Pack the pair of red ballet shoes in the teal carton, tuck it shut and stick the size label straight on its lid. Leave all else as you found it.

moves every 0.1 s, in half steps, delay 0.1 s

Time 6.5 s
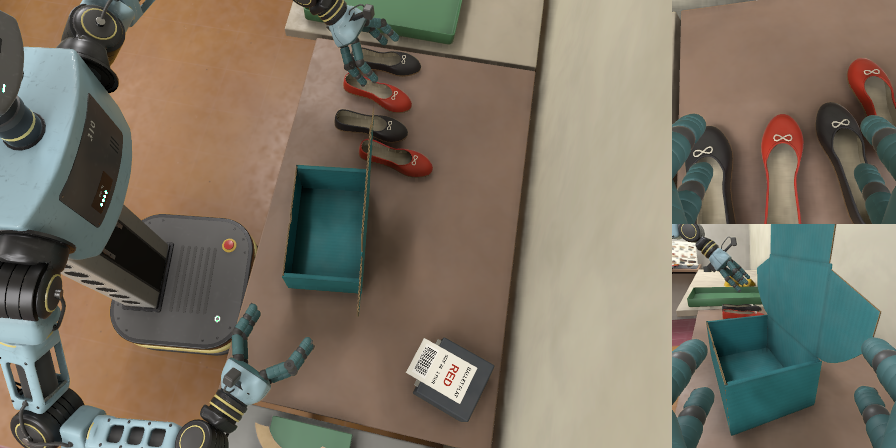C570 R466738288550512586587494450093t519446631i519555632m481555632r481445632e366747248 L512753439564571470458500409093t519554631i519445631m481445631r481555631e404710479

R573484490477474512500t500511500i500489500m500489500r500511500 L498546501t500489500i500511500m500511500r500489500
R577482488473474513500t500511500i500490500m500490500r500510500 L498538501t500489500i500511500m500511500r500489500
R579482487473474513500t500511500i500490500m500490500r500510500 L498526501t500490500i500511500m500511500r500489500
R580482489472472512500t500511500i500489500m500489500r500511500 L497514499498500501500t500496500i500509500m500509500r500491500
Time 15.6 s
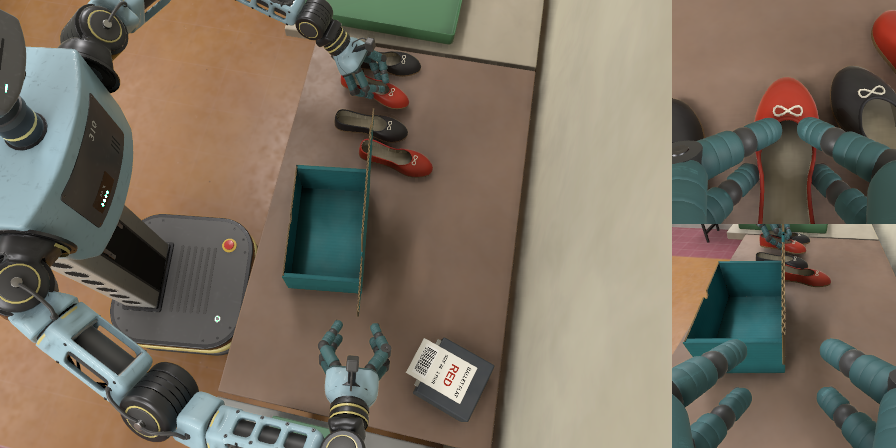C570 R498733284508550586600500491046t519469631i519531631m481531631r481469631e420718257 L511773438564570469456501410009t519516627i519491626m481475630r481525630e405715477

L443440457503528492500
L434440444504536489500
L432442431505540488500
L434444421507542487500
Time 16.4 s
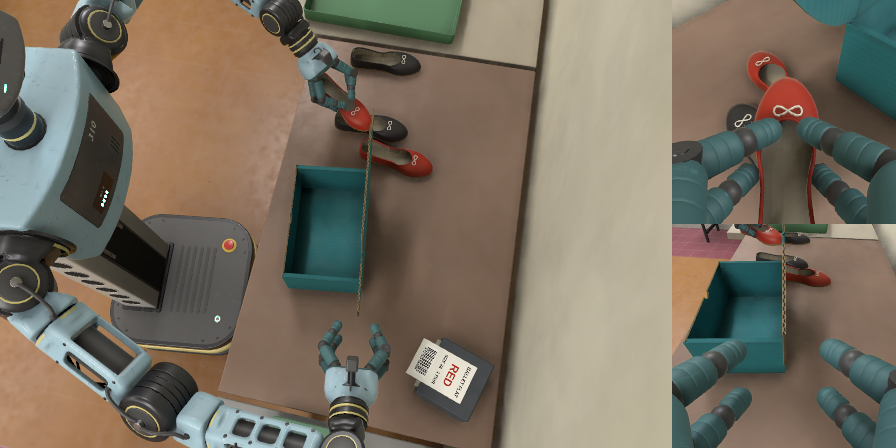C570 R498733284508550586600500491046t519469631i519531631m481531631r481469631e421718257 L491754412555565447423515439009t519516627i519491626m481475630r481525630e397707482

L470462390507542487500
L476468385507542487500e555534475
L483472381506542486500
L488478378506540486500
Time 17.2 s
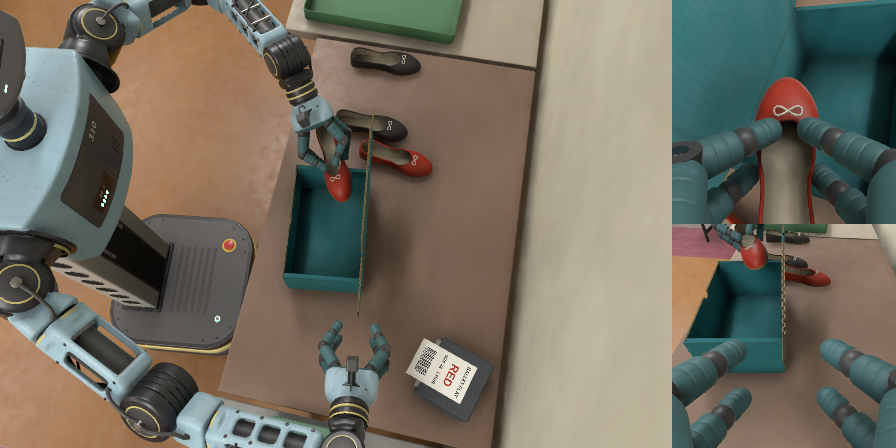C570 R498733284508550586600500491046t519469631i519531631m481531631r481469631e420718257 L487747368534564431407533486009t519516627i519491626m481475630r481525630e421720466

L499504386507532487500
L499508404505528488500
L498506429504522491500e538506443
L498504452502514495500e527500460
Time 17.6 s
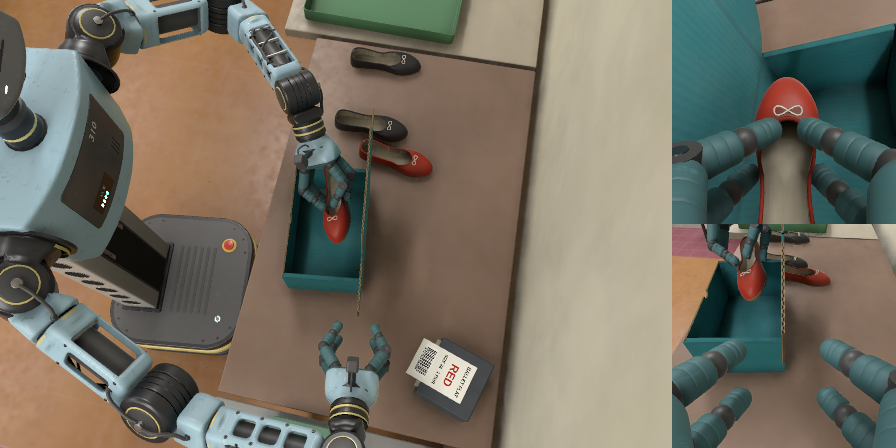C570 R498733284508550586600500491046t519469631i519531631m481531631r481469631e420718257 L487748350525565429408540505009t519516627i519491626m481476630r481525630e431724452

L499502476501508497500
hold
hold
hold
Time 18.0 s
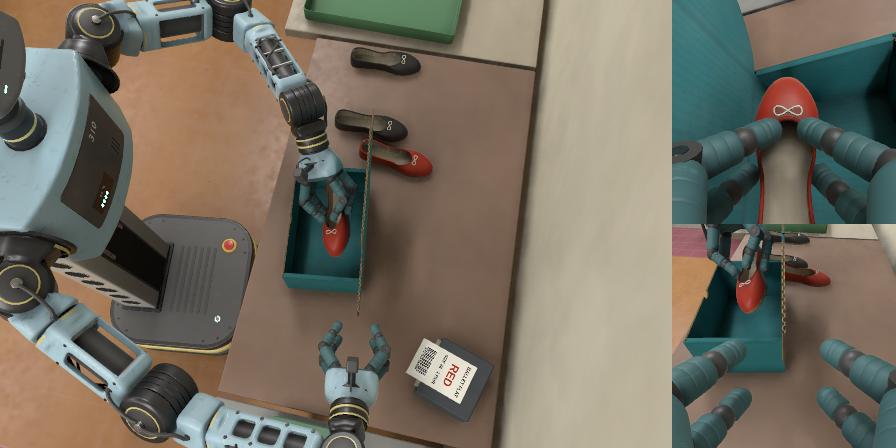C570 R498733284508550586600500491046t519469631i519531631m481531631r481469631e420718257 L487749346523566428409540508009t519516627i519491626m481476630r481525630e433724450

hold
hold
hold
L497498504
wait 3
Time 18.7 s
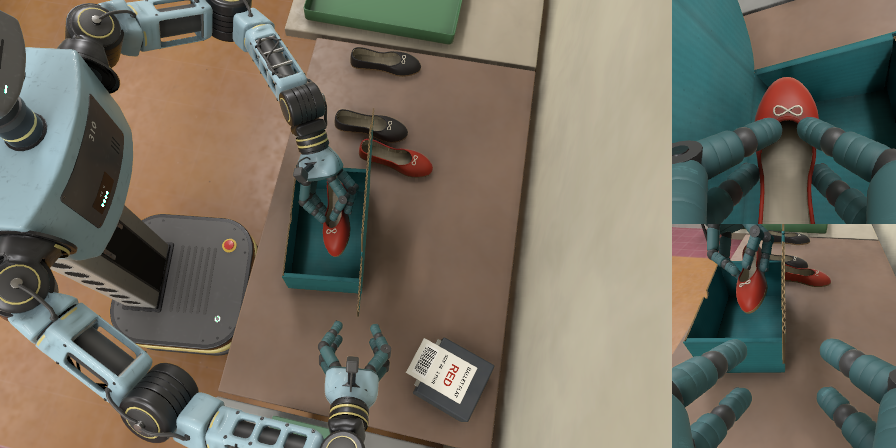C570 R498733284508550586600500491046t519469631i519531631m481531631r481469631e420718257 L487749347523566428409540508009t519516627i519491626m481476630r481525630e433724450

L500508500
L501522497
L503544496
L505562493
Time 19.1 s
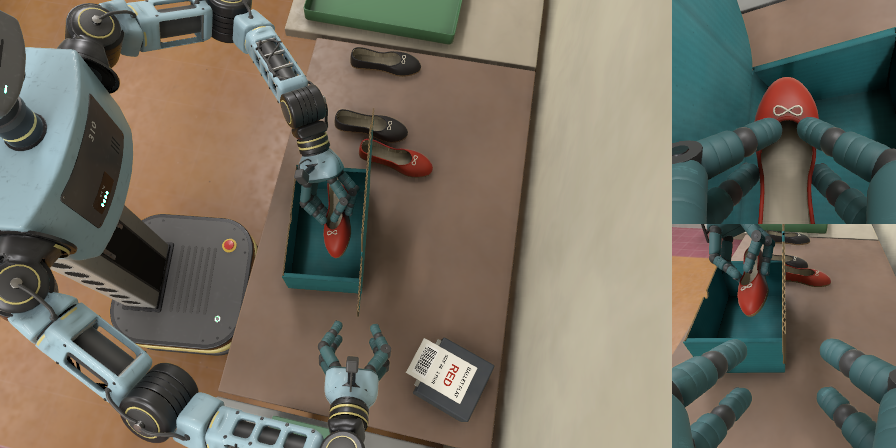C570 R498733284508550586600500491046t519469631i519531631m481531631r481469631e420718257 L488753346523566428409540508009t519516627i519491626m481475630r481525630e433725449

L507574492
L510578493
L506574495
L504566496
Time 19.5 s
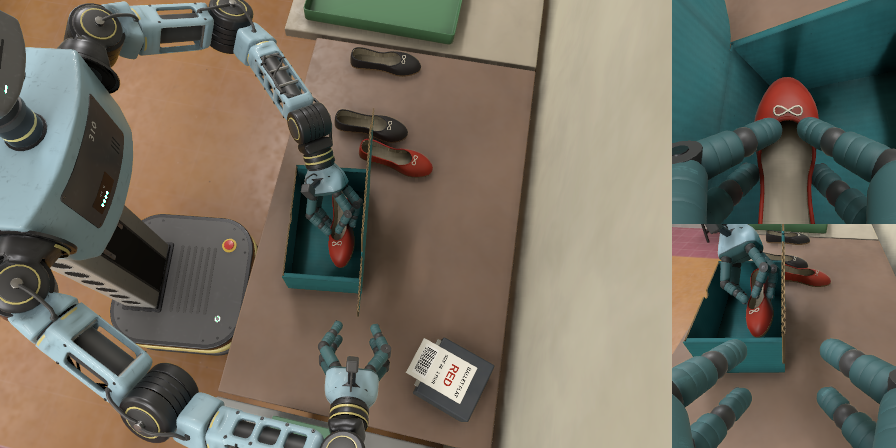C570 R498733284508550586600500491046t519469631i519531631m481531631r481469631e420718257 L489767344522566428409540508009t519516627i519491626m481476630r481525630e431731446

L504552498
L504540498
L502528499
L500518500
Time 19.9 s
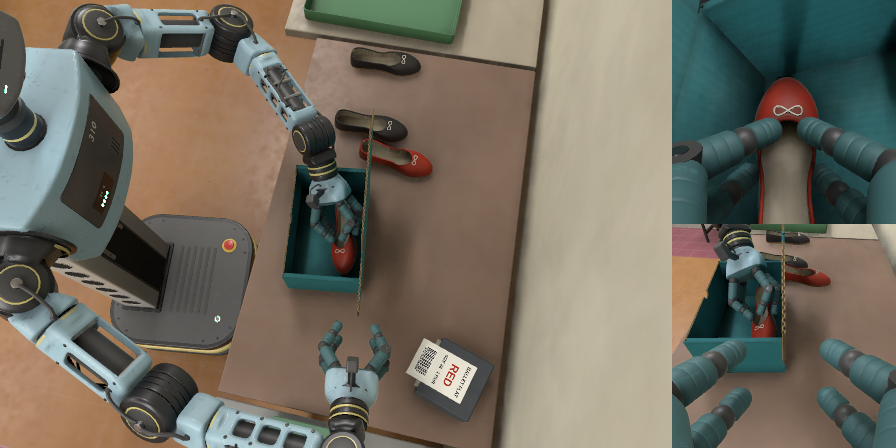C570 R498733284508550586600500491046t519469631i519531631m481531631r481469631e420718257 L490775344522566428409540508009t519516627i519491626m481476630r481525630e431734444

hold
hold
hold
Li500499501r500483495
Lt500505501i500494502m500510497r500489497
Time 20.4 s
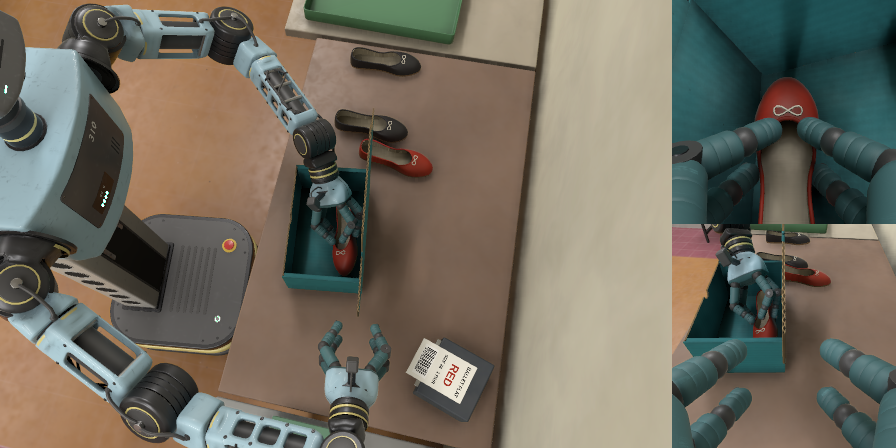C570 R498733284508550586600500491046t519469631i519531631m481531631r481469631e420718257 L490776344523566428409540508009t519516627i519491626m481476630r481525630e430735444

Lt500513503i500483505m500499500r500501500
Lt500518504i500476505m500491501r500509501
Lt500514502i500480503m500489501r500510501
hold
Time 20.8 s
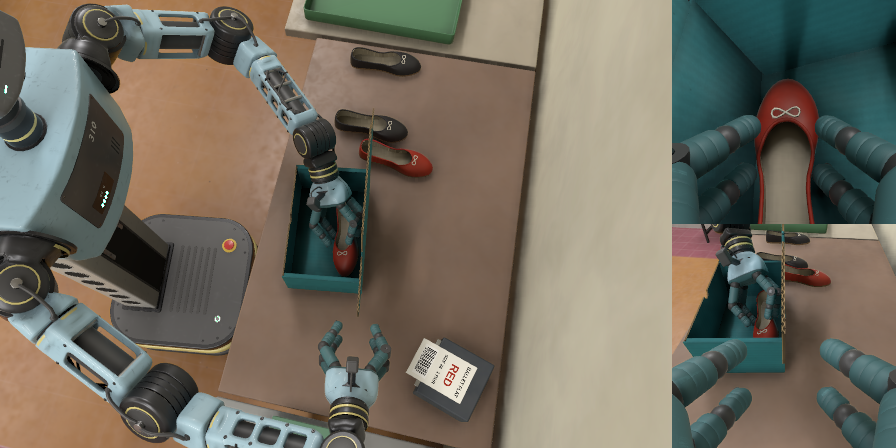C570 R498733284508550586600500491046t519469631i519531631m481531631r481469631e420718257 L490776344523566428409540508046t519532631i519471631m481469631r481532631e430735444

Lt500503500m500494500r500504500
Lm500496500r500501500
hold
L495492503
L491482504m500499500
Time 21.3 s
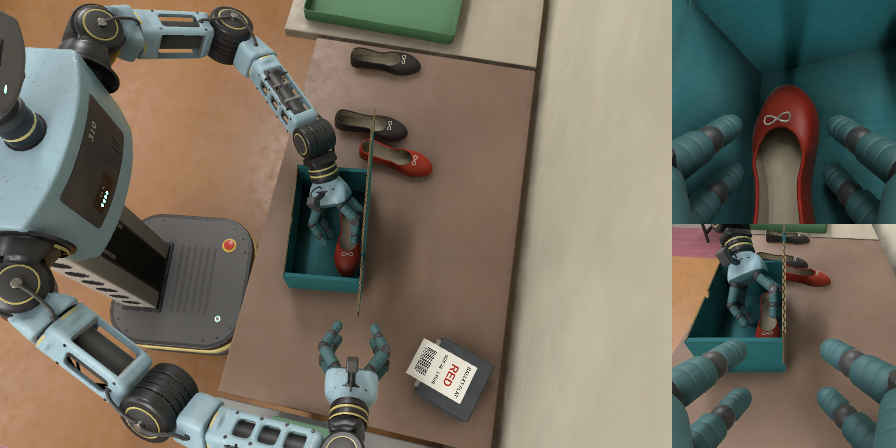C570 R498733284508550586600500491046t519469631i519531631m481531631r481469631e420718257 L490776344523566428409540508054t519535631i519466631m481464631r481535631e430735444

L488466508500498500500m500501500
L484452513500496500500e502478521
L482440522497492504500m500502500
L484434535496486506500
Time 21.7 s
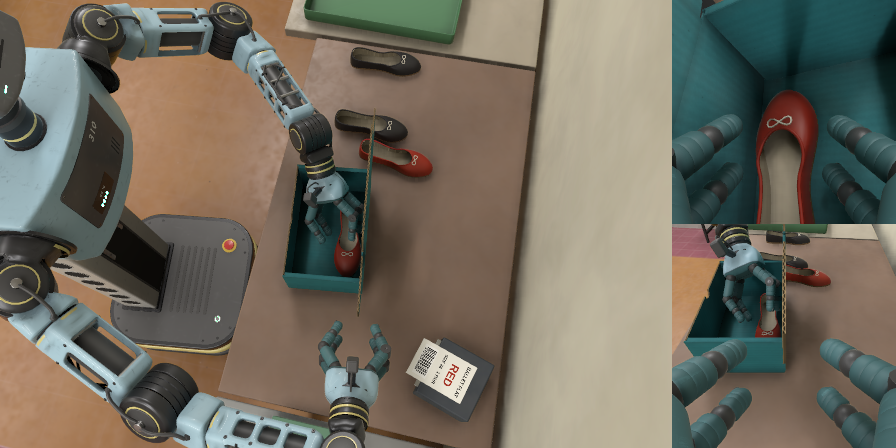C570 R498733284508550586600500491046t519469631i519531631m481531631r481469631e420718257 L488770345524566428409540506054t519535631i519466631m481464631r481535631e430731448

L489434550496476509500
L495438561493468513500
L496444569491464513500
L497450575492462515500
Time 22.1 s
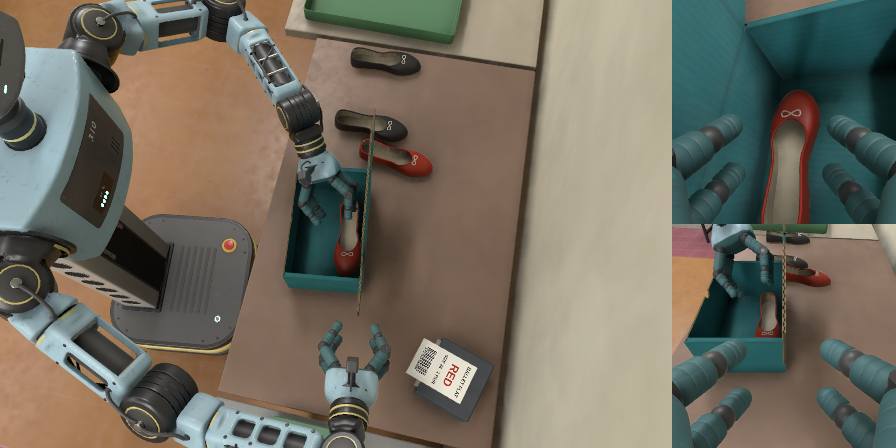C570 R498733284508550586600500491046t519469631i519531631m481531631r481469631e420718257 L487758354531565431407535490054t519535631i519466631m481465631r481535631e426727457

L500456580492460515500
L501462582492460515500
L502474584492460515500
L505482585492460515500
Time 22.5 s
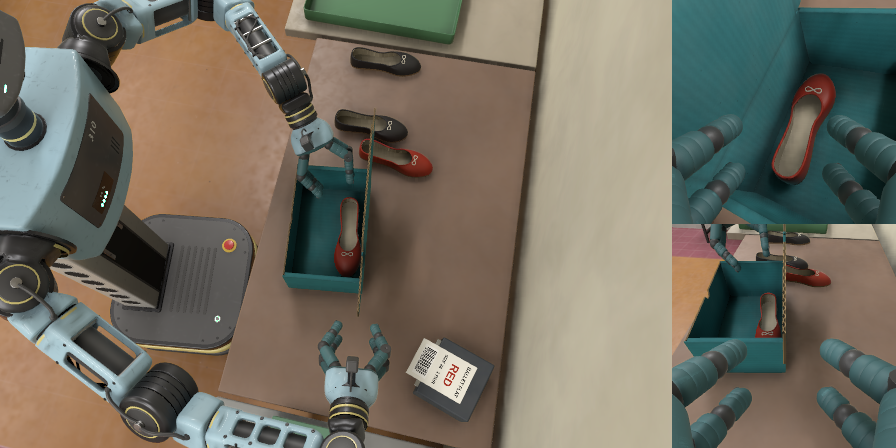C570 R498733284508550586600500491046t519469631i519531631m481531631r481469631e420718257 L487751369542565436409525466054t519535631i519466631m481465631r481535631e418722467

L510494587494460514500
L513504585494460514500
R498498501 L521516581494458514500
L529526575492458515500e479484517
